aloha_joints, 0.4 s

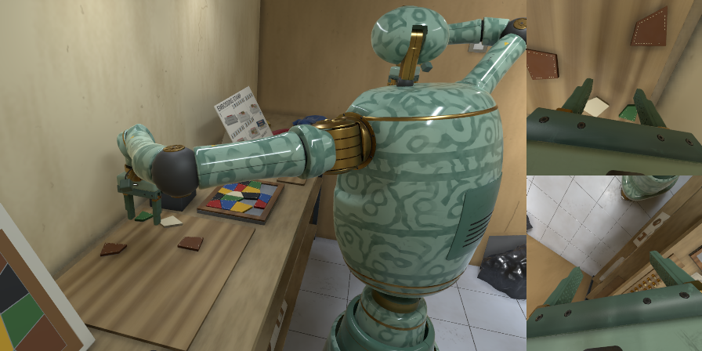R joints 29 134 -3 129 164 -96 55, 307 -362 311, 0 0 -100, 0 100 0, 110. L joints 84 73 -81 87 117 -100 -13, 484 491 64, 0 0 -100, 84 54 0, 68. Torso joints 277. Base. Camera -384 827 585, 69 -60 -40, -64 -77 4
[1.470, 1.271, -1.418, 1.512, 2.041, -1.751, -0.220, 0.62, 0.512, 2.334, -0.046, 2.243, 2.863, -1.674, 0.952, 1.00, 0.277, 0.000, 0.000, 0.000]

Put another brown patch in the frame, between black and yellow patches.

[1.472, 1.291, -1.453, 1.271, 2.050, -1.689, -0.486, 0.62, 0.513, 2.335, -0.046, 2.242, 2.865, -1.676, 0.952, 1.00, 0.277, 0.000, 0.000, 0.000]
